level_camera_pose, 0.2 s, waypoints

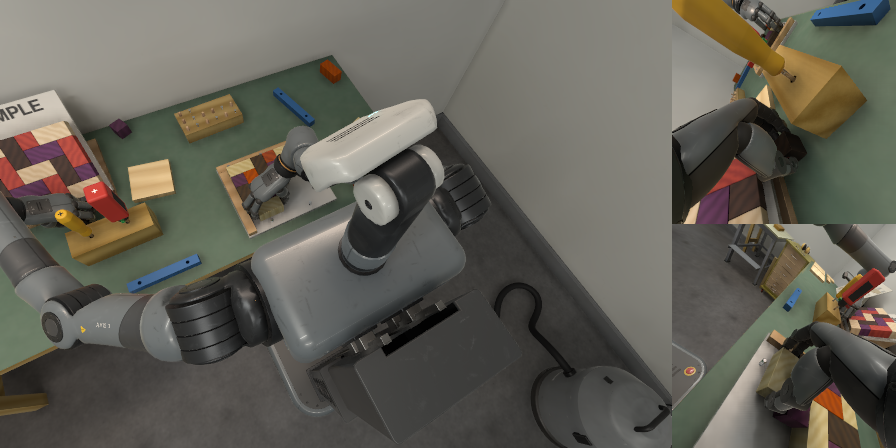R -96 861 420, -3 100 -2, -87 -3 -49, 70, tips 17 4 124, 28 90 125, 6 90 125, -14 43 56. L -582 876 365, -7 97 23, -90 4 -43, 33, tips 17 -23 123, 26 -73 125, 6 -72 124, -13 -40 66. Base. Camera 905, 9 91 40, 99 -10 0
R476715355497600498413497451070t500500500i500500500m500500500r500500500 L355719341493597523410504457033t500500500i500500500m500500500r500500500 B500500500

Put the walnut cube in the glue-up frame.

R475714354497600498412496452076t500496500i500504500m500504500r500500501 L357704343493597523410504457017t501488497i499506499m500507499r500500493
